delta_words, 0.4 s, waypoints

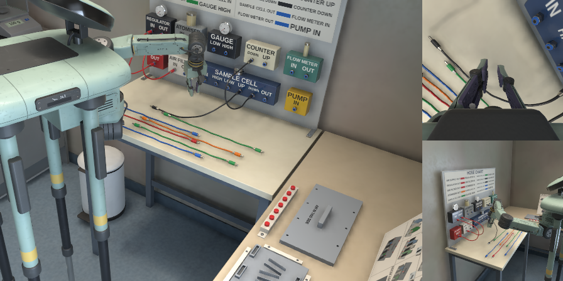R -6 872 1742, 0 95 31, 93 -11 36, 20. Base. Camera 984, 4 54 84, 100 -8 0

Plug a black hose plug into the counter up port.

R left 110 down 27 tipnear 3 ccw 26 tipleft 4 B500500500
